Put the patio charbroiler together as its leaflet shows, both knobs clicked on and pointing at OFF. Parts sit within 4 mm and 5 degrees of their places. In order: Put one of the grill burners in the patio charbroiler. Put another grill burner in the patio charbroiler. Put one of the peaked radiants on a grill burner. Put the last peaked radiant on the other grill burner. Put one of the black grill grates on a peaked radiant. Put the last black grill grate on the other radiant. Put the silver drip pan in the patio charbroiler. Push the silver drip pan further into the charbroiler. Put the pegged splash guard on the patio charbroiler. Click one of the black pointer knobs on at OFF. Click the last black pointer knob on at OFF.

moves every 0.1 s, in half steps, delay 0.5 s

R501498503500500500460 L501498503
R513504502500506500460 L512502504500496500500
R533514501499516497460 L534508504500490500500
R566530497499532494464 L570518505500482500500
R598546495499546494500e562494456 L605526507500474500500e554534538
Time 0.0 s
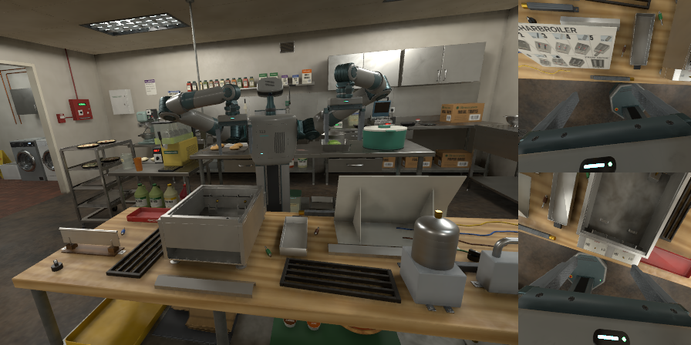C516 R469561533500600500400500501128e391507564 L586550514500600500400500501128e645497573

R624556493500558493500e583492443 L632534506500468500500e567542551
R640564495500564490500e597494438 L648536508500462500500e569548558
R645566494501568488500e604500438 L657538509500460500500e568552557
R647568492501570488500e610504440 L657538509498458499500e562554558
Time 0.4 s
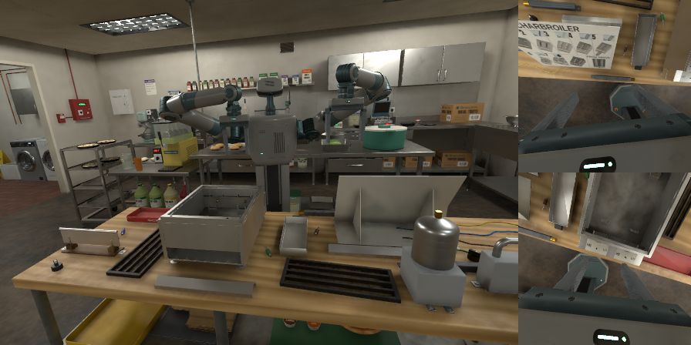C516 R472563533501600500400501506065e392507563 L588550514500600500400500498128e646497574

R645568491502570487500e615506443 L654540510499460497500e554554555
R645568491504570488500e619512448 L650538509499460497500e547550547
R647568492505570486500e621516452 L637534510499464497500e538544541
R647568492505570486500e625520457 L619530507501468498500e529536532
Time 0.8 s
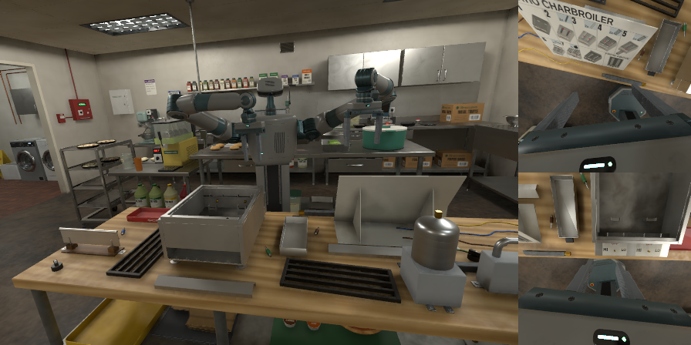C516 R491572532504600499407504537054e404505555 L609556515499600500402499480128e656504582

R647566492506570485500e626524463 L593522506499474497500
R644568493506570485500 L569516506499482497500
R644566493507570486500 L543508505499488497500
R644568493507570486500
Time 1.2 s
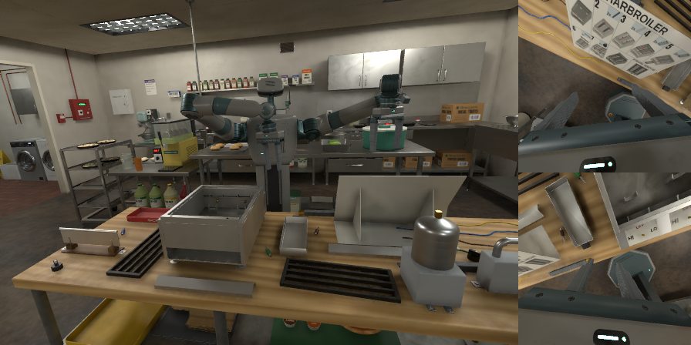C516 R515583530509600498429508570054e423505546 L635563516499600500409499458128e666512592

R647566492510568485500 L506500502
R644566493510568485500e631544491
R628568491509560487500
R604570494508550488500
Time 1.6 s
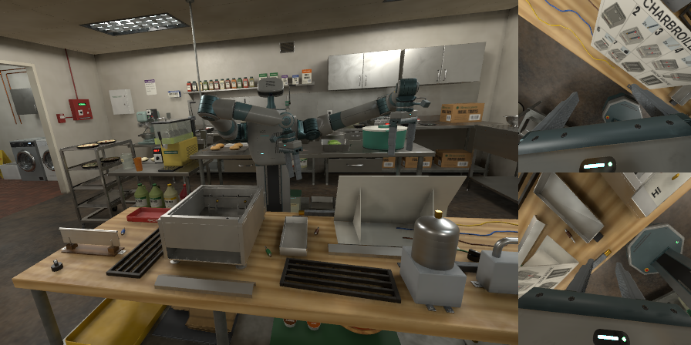C516 R539594528515599497462508592054e444508540 L650567516500600500416500446128e671518597

R571568496504534491500
R540558499502520494500
R517542500
R504522501
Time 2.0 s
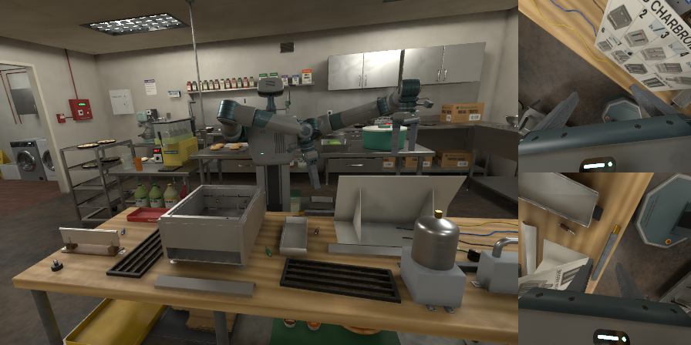C516 R563606527521598497500503600054e465515537 L652568516500600500417500444128e671519597

hold
hold
hold
hold
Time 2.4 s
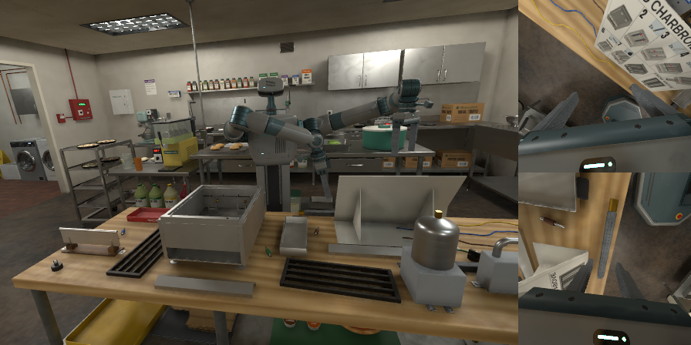C516 R575617526523597496519500598054e478522537 L652568516500600500417500444128e671518597

hold
R496496502 L497496505
L497494505
hold
R498496503
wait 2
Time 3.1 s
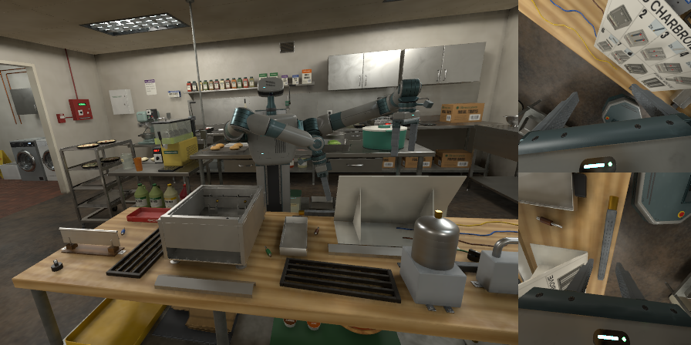C516 R575619526524597495520500598054e479524536 L652568516500600500417500444128e671518597

R498498503
R498504503
R499522502
R499546502
R500570500
R500582500
R499582502
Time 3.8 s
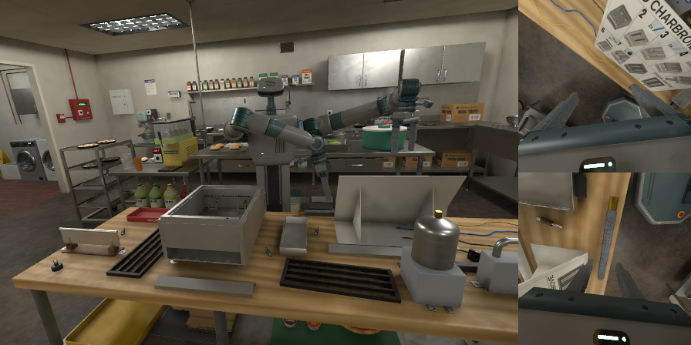C516 R575618526524597495520500598054e479523536 L652567517500600500417500444128e671518598

R499570502
R498554503e511536498
R498538503e510524500
R498522503
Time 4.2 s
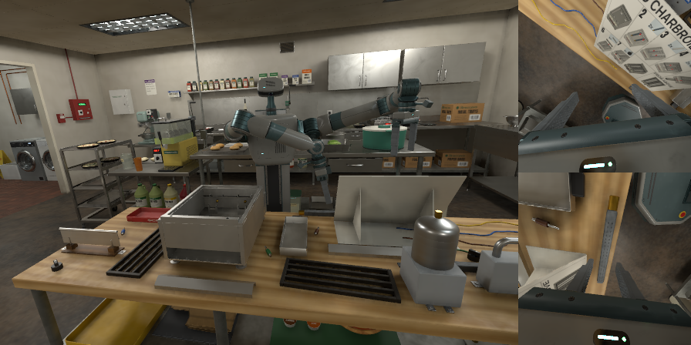C516 R575624526524597495520500598054e480527536 L652567517500600500417500444128e671518598

hold
hold
hold
R497498501500502500460
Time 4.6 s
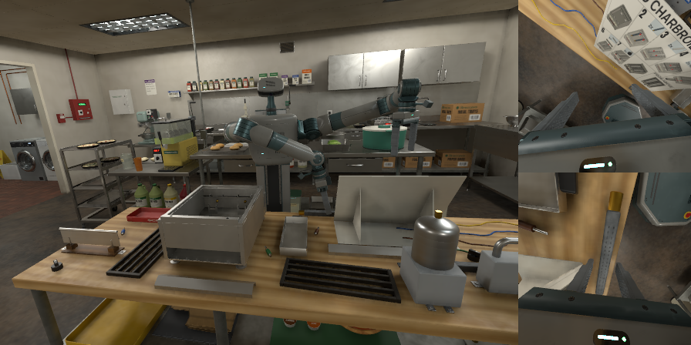C516 R575637526524597495520500598054e482535535 L652567517500600500417500444128e671518598

R497498501500502500460
R499498502500500500460
R499498502500500500490
R499492502498500499490
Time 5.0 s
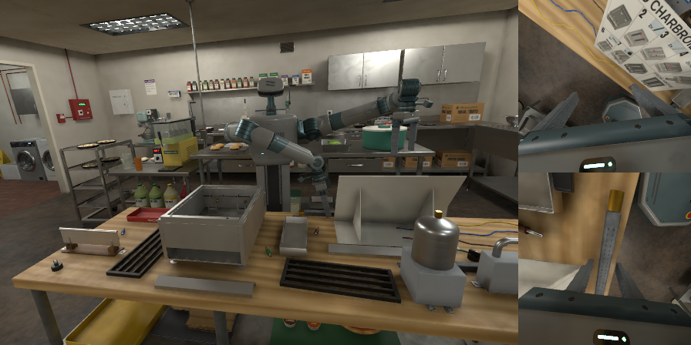C516 R575640526524597495520500598054e483536535 L652567517500600500417500444128e671518598

R499474502498500499490
R499448502
R499416502
R498398503
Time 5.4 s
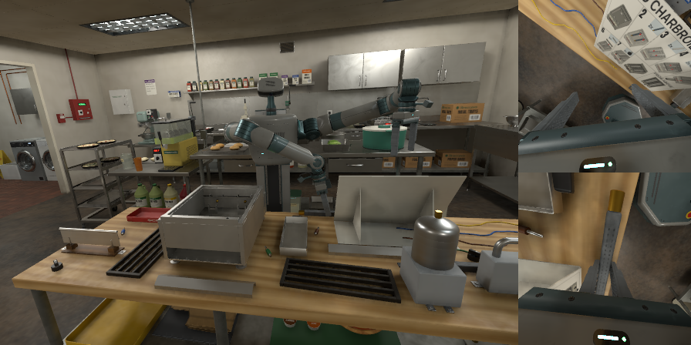C516 R575640526524597495520500598026e483536535 L652567517500600500417500444128e671518598

R497402505
R498422503
R497452501
R499474502
hold
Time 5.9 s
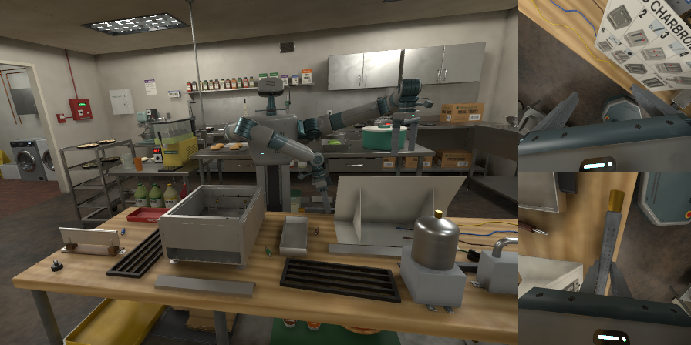C516 R575635526524597495520500598026e482533535 L652567517500600500417500444128e671518598

hold
hold
R493490503
R481474499500504500500
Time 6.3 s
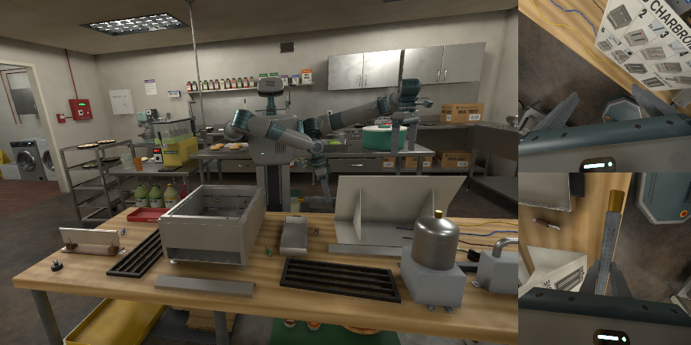C516 R575622526524597494520501598026e480525536 L652567517500600500417500444128e671518598

R464450492502510501500
R440416485503518502500
R417388479503526502500e430424513
R402368476503530502500e416410520
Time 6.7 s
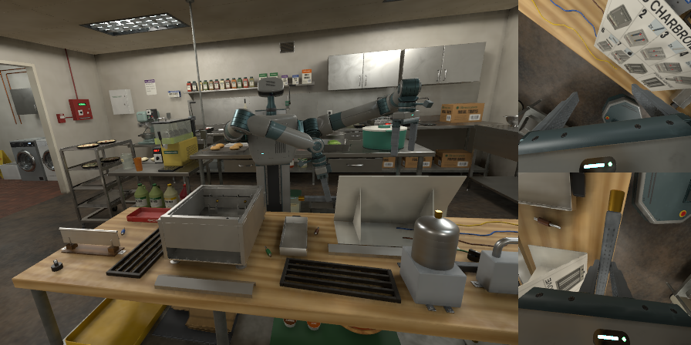C516 R575621526524597495520500598026e479525536 L652567517500600500417500444128e671518598

R393358475502532504500
R392352474502534504500
R387356473502536504500
R378372469502538504500
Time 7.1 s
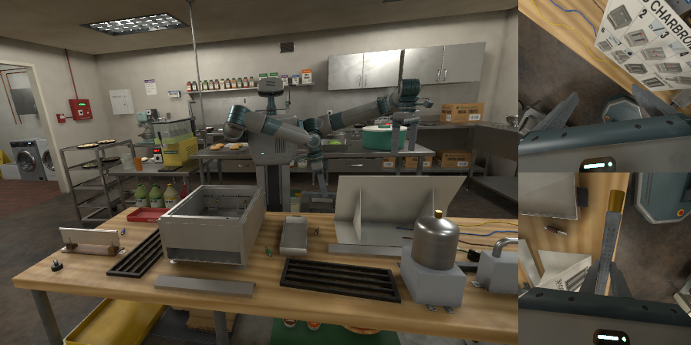C516 R569614524523597494527499596026e475521536 L652567517500600500417500444128e671518598

R365396467502542504500
R349438461502548504500e393460535
R337474458502552504500e390476533
R328500456502554504500e391490531
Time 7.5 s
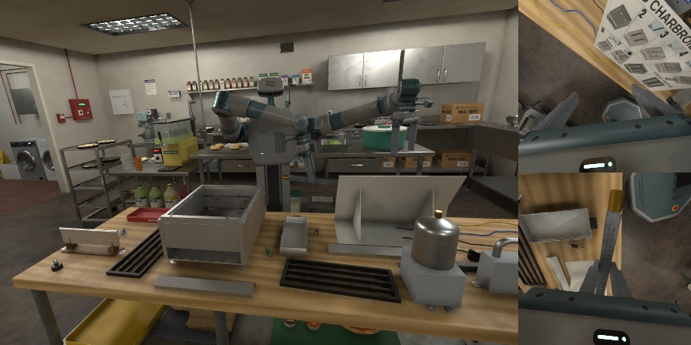C516 R553592520520598492544499590026e460505540 L652567517500600500417500444128e671518598

R327510455501554503500e392498532
R328512456501554503500e396502535
R328512456498554503500e399506537
R329514459499554502500e403510538
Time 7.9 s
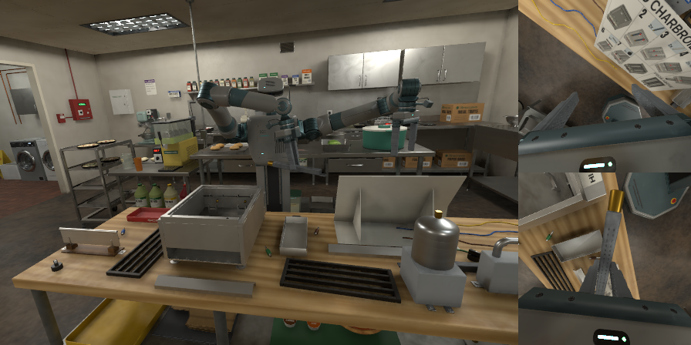C516 R531577514515598488564499577026e443495546 L652567517500600500417500444128e671518598

R327514458496556502500e407514540
R328514456496556502500e411516541
R328514456494554501500e417520540
R328512456494554501500e416530537
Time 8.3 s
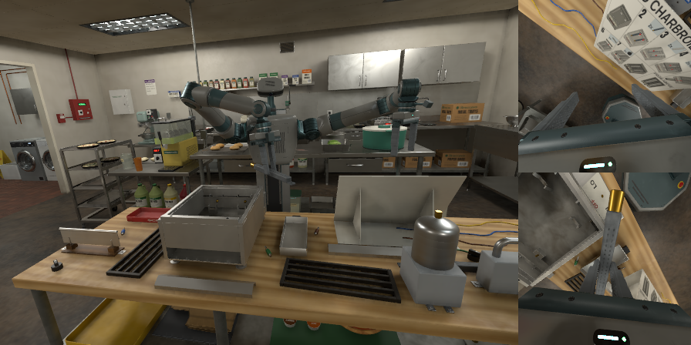C516 R504579506510598485584500554026e424494552 L652567517500600500417500444128e671519598

R328512456494554498500e413548534
R333516457494554498500e417554532
R340526460492550497500e421570526
R377548471493538500500e440570512
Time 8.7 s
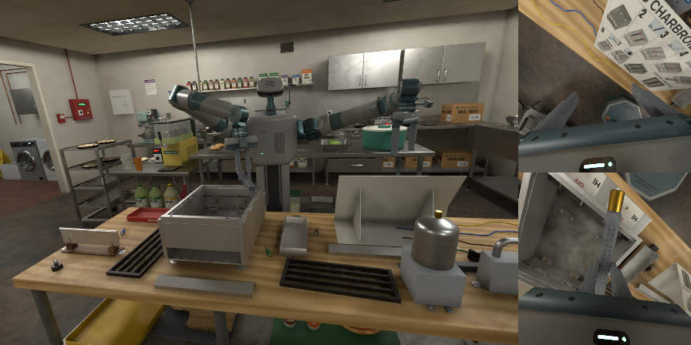C516 R476583498504598481597501525026e408495559 L652567517500600500417500444128e671519598

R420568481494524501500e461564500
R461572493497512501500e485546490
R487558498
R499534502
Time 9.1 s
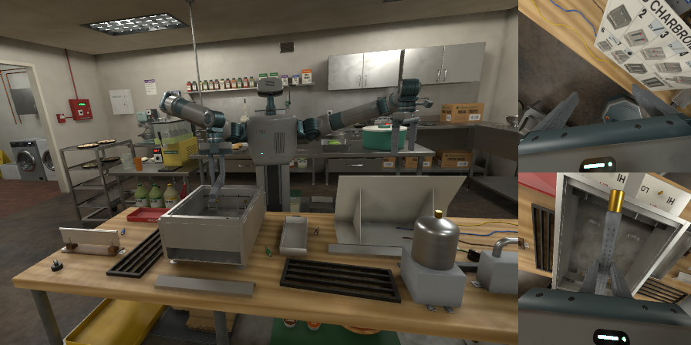C516 R449586490499598478600500495026e393502565 L652567517500600500417500444128e671519598

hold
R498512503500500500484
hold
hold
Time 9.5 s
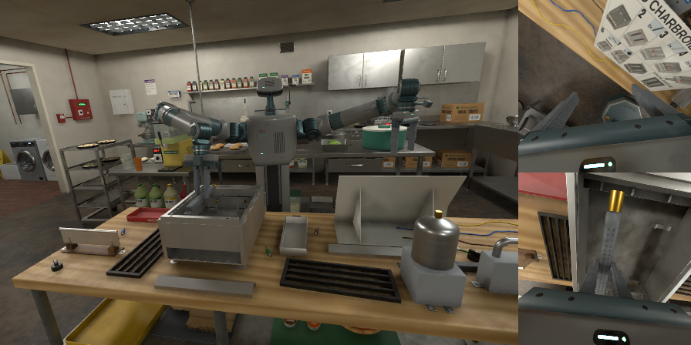C516 R435597487495597476598500480026e385512567 L652567517500600500417500444128e671518598

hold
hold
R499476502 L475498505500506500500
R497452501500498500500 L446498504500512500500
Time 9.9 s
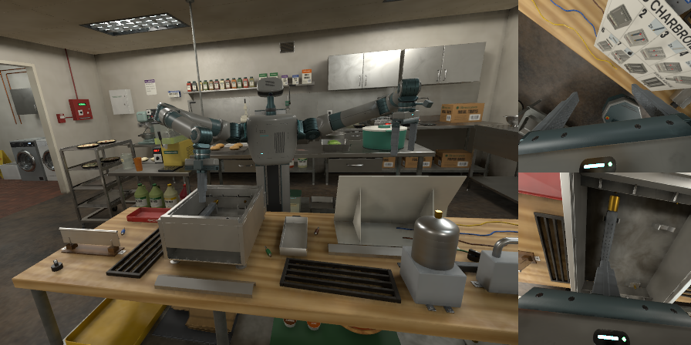C516 R435600487495597476598500480000e385514566 L652567517500600500417500444128e671519598

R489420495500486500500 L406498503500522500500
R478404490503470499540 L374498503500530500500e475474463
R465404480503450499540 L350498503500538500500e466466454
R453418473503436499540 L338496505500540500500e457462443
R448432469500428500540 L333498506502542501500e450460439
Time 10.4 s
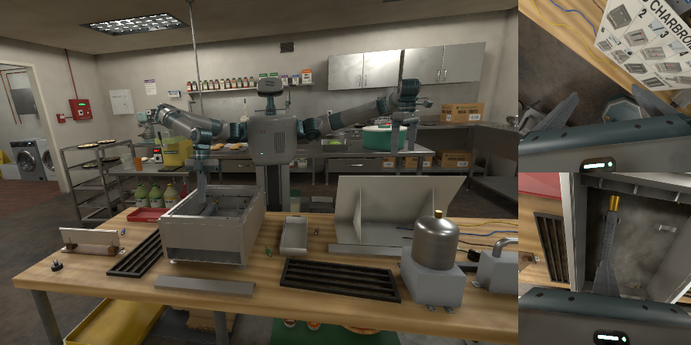C516 R435600487495597476598500480000e385514566 L652567517500600500417500445128e671519598

R450442467500426500531 L338498505501540503500e445462435
R453450473498432499500 L355500506501536503500e446466438
R461456475497442501500 L377498505501530503500e449472443
R471466482497456501500 L406498505501524503500e459480454
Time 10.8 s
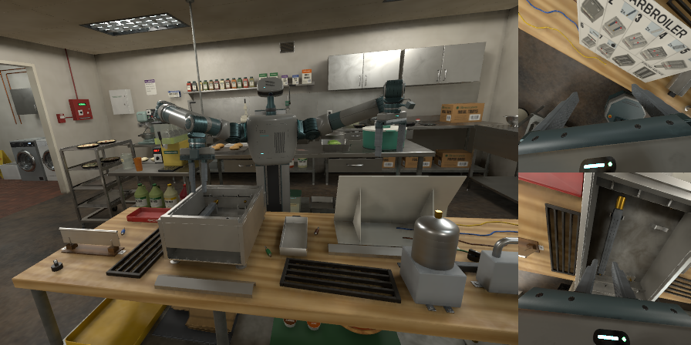C516 R433587485498597476600500493040e383511569 L634567517501600500409501458128e668515593

R481474489497468501500 L432498504501518503500
R489484495 L461500504
R496490499
hold
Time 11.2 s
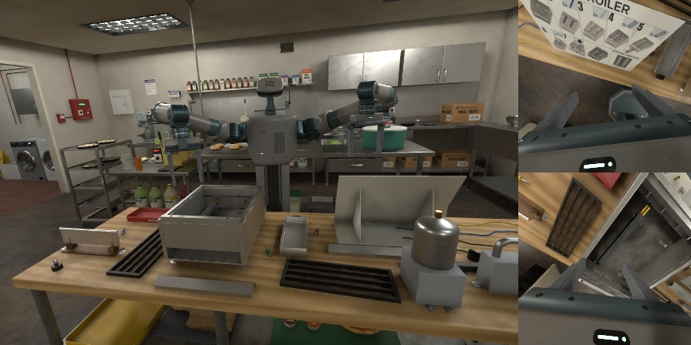C516 R425577479508597478594499533090e381512571 L608567517501600500402501479128e660509583

hold
hold
hold
hold
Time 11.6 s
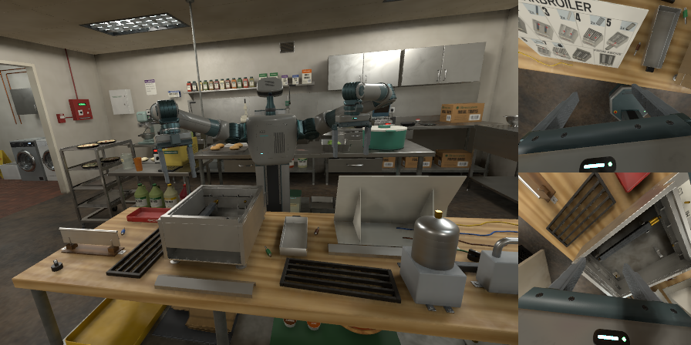C516 R421572477513597479585500552090e381513570 L595567517500600500400501491128e655506577

hold
R503498502 L502498501
hold
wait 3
L501498503 B501501503
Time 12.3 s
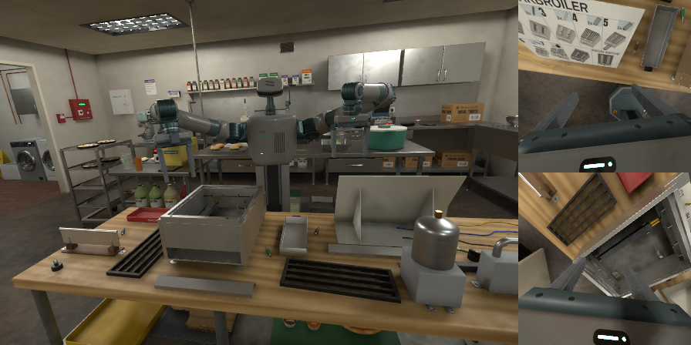C516 R420572477513597479585500553090e381514570 L594567517500600500400500491128e654506577

B506504510
B512509521
L506502499500500500500 B518515533
B523520545
B529524555
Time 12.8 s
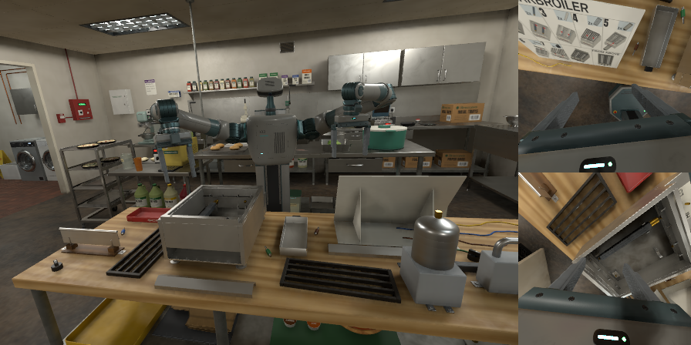C516 R421572477513597479585500553090e381513570 L594567517500600500400500491128e654506577

B533528563
B536531569
B538534575
L502498504 B540535579
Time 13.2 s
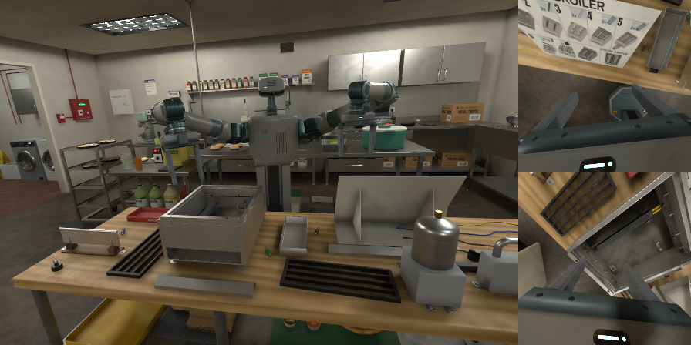C516 R434572467515597480582500558090e390514558 L605567518500600500401500485128e662506581

B541536581
B541536581
B541536579
B539534575
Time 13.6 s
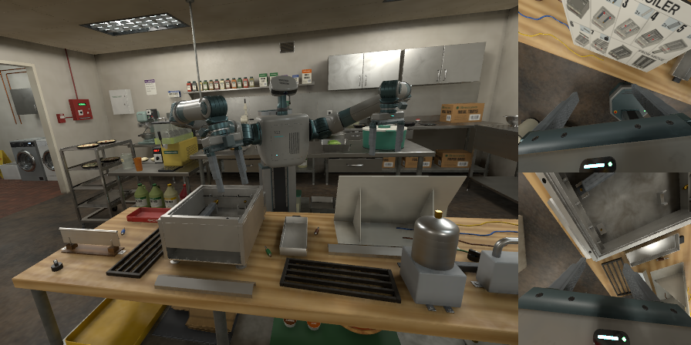C516 R481572442518597483570500571090e421514524 L640568522500600500405500468128e685506595

B536531570
B532528563
B528524555
B523519545
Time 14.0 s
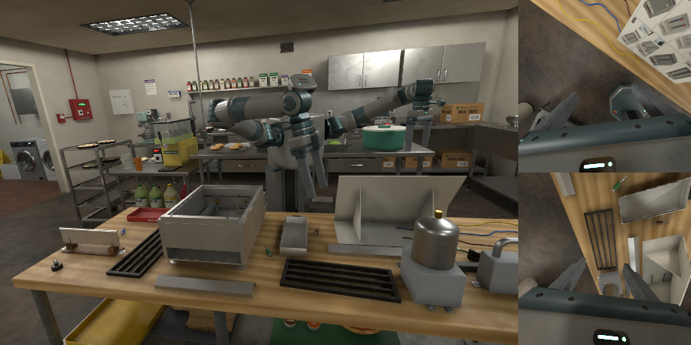C516 R547572423521597488552500586090e469513489 L683568538500600500415500447128e710506619

B518514534
B512510523
B506505511
hold
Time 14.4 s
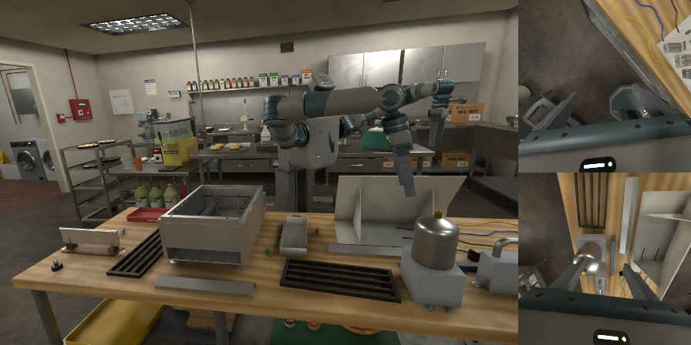C516 R609572419523597492533500594090e518513468 L718568560500600500428500430128e727506645

hold
hold
hold
hold
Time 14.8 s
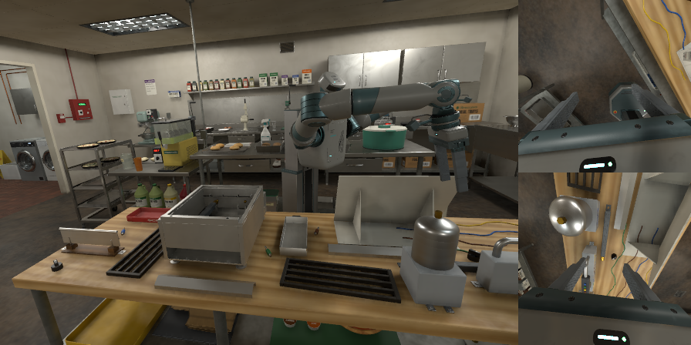C516 R640572423524597494523500597090e545513461 L734568575500600500436500423128e733506660

hold
hold
hold
hold
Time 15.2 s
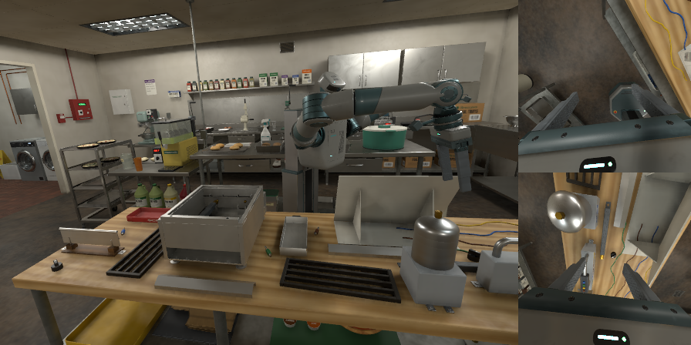C516 R640572423524597495522500598090e546513461 L733567575500600500436500423128e733506660

hold
hold
R502524504
R504552505
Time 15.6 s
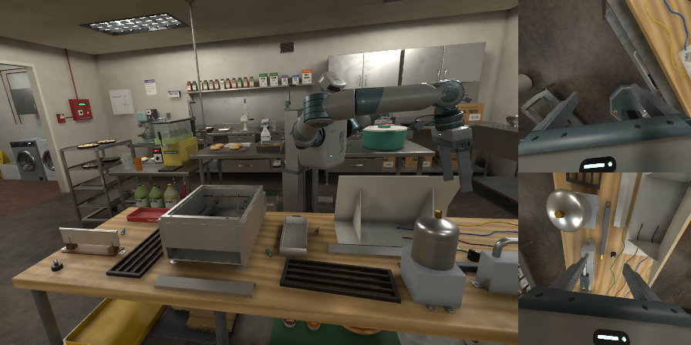C516 R641572423524597495522500598090e546513461 L734568575500600500436500423128e733506660

R507596507500498500500
R510628510
R514652512e513562482
R514658515e517566483
R513646514498498499500e519556486
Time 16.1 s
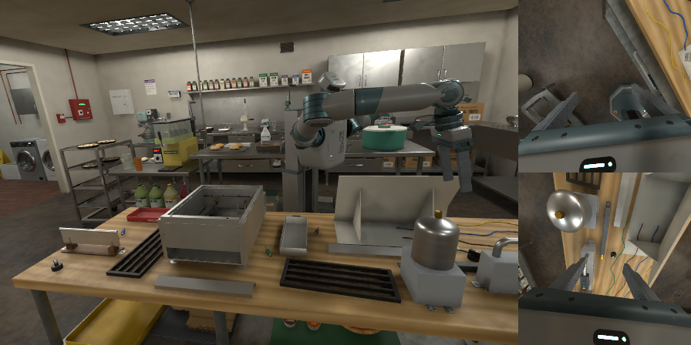C516 R641573423524597495522500598090e546514461 L734567575500600500436500423128e733506660

R509626511
R509596508
R505568506
R504540505
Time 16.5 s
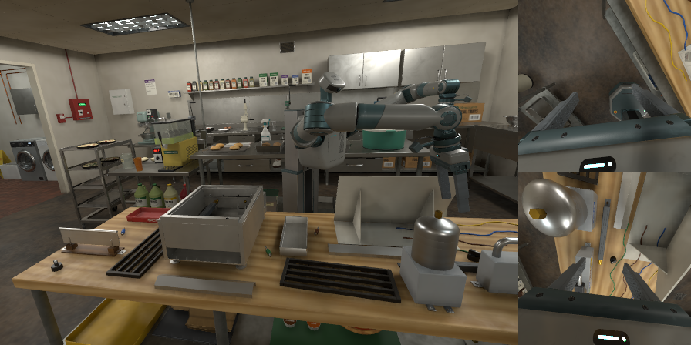C516 R642591424524597495521500598090e547522458 L734567575500600500436500423128e733506660

hold
hold
hold
hold
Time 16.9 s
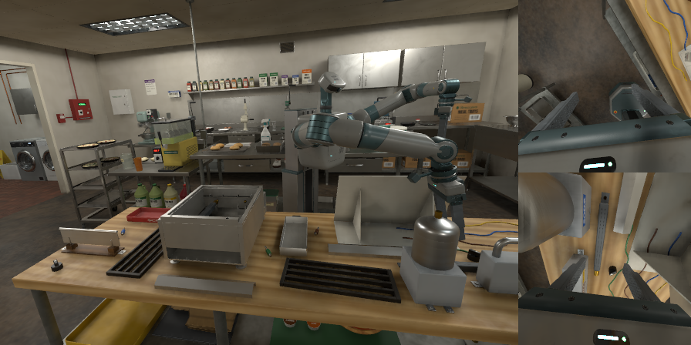C516 R645613425524597495521500598090e549530456 L734568575500600500436500423128e733506660

R496518492500500500480
R494540484
R495568482
R497584486501498498500
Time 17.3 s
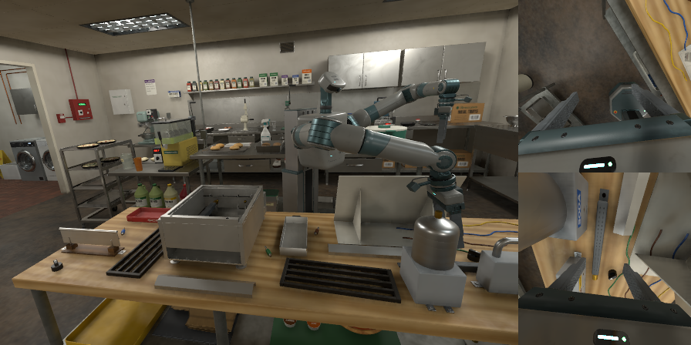C516 R645619426524597495520500598090e550532456 L734567575500600500436500423128e733506660

R498584492
R498574496
R497556501500500500500
R498542503
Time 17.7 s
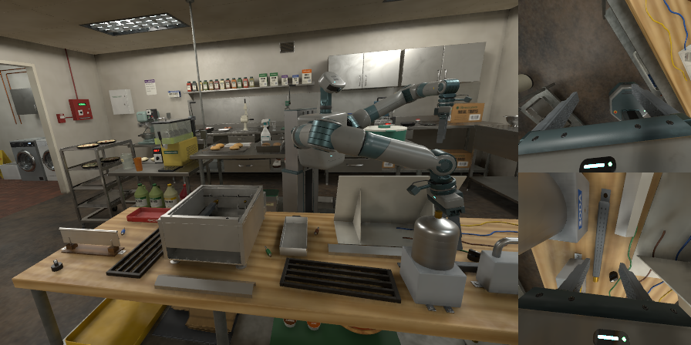C516 R645622424524597495521500598070e550534455 L734567575500600500436500423128e733506660

R499524502
R499512502
hold
hold
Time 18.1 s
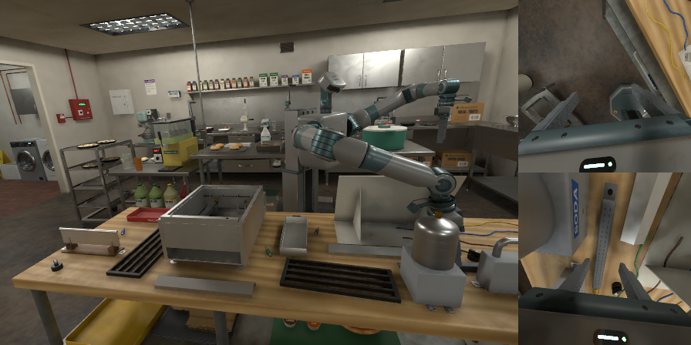C516 R645636423525597496520499598070e552541455 L734568575500600500436500423128e733506660

R499498502500500500460
R499498502500500500460
R499498502500500500460
R499498504500500500463
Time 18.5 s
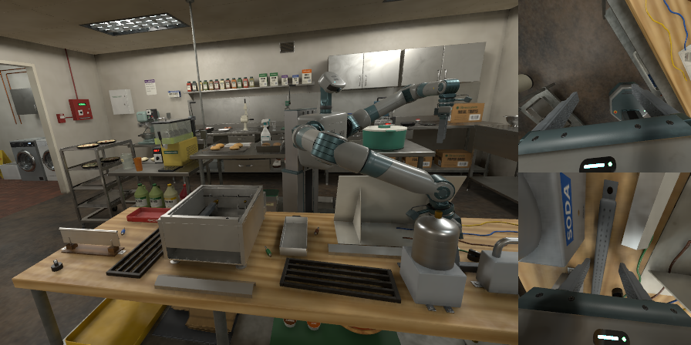C516 R645640423524597496520499598070e554544454 L734567575500600500436500423128e733506660

hold
hold
R499492502
R499474502e504486501
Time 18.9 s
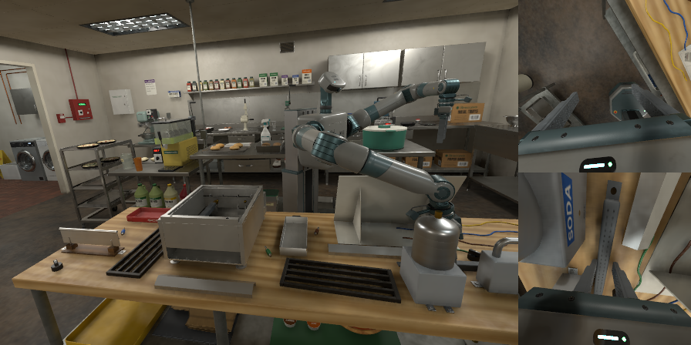C516 R645640422524597496520499598029e554544454 L734567575500600500436500423128e733506660

R499450502e499474502
R500418500e495456504
R501398503e492454504
R499398504
R498418503
R499448502
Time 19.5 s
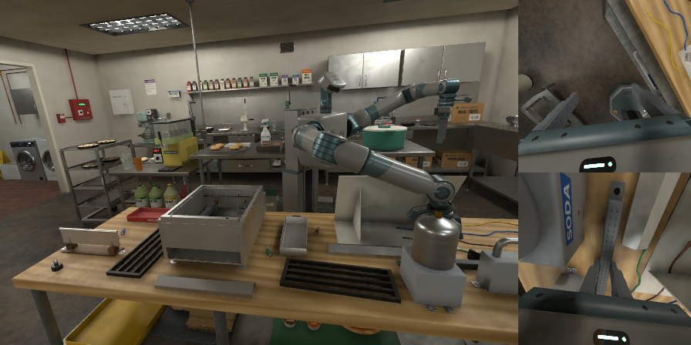C516 R644640423524597496520500598026e554544454 L734568575500600500436500423128e733506660

hold
R499486502
hold
hold
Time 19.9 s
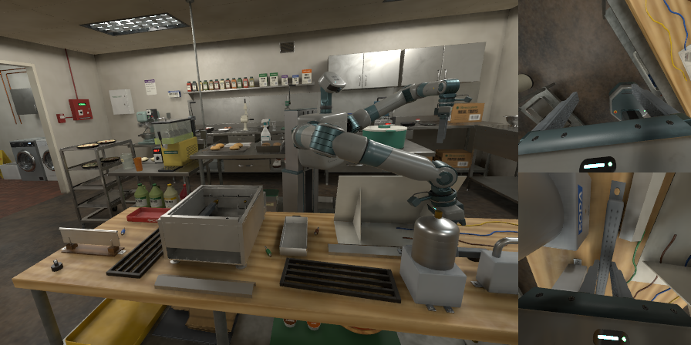C516 R645627423524597495520500598026e552537455 L734567575500600500436500423128e733506660

hold
hold
R499466502
R498436503
